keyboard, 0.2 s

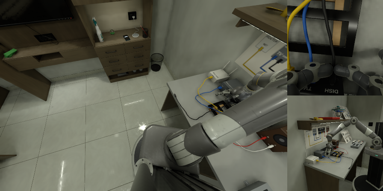R 708 709 361, 2 100 -3, -34 3 94, 0, tips 0 -16 158, 30 96 176, 0 7 160, -30 97 175. Base. Camera 741, 0 86 52, 100 0 0

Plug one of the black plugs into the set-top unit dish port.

> d3 r1 w1 q1 l1 x1 ring 0 -2 1
